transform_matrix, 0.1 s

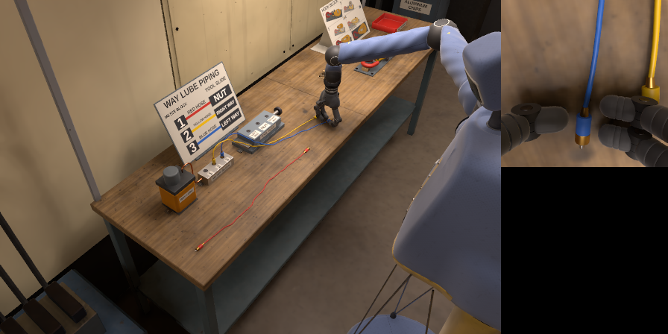R 768 -535 4, -1 0 -100, 95 -33 -1, 27, tips 0 -26 158, 15 23 159, -15 24 160. Base. Camera 3 1018 1294, 46 -57 -68, -79 -61 -2
matrix: 0.327 0.945 -0.005 0.768 0.945 -0.327 0.004 -0.535 0.002 -0.006 -1.000 0.004; gripper: 0.027; thumb: 0.000 -0.026 0.158; index: 0.015 0.023 0.159; middle: -0.015 0.024 0.160
base: 0.000 0.000 0.000

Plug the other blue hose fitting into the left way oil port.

matrix: 0.326 0.945 -0.006 0.768 0.945 -0.326 0.005 -0.535 0.003 -0.007 -1.000 0.000; gripper: 0.028; index: 0.015 0.025 0.160; middle: -0.015 0.025 0.160
